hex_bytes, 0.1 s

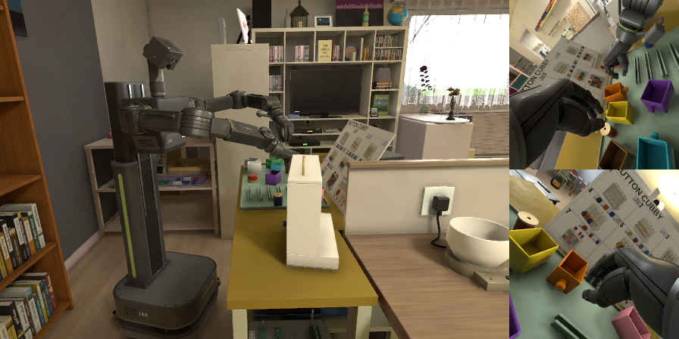R 162 344 1169, 24 97 2, 96 -24 11, 11, tips 13 27 105, 20 51 106, 5 51 105, -8 34 56, -18 33 50. L 132 247 1352, 8 99 -12, -57 14 81, 6, tips 12 -31 104, 20 -48 105, 5 -49 105, -8 -34 55, -18 -33 50. Base. Camera 1200, -1 27 96, 100 2 0

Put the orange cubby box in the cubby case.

85C82A80D8187EF7FEDAD8008008008008008008008008008008008008008008007FB804800800800800EF7800800800800800800800800800800800800800800800800800800
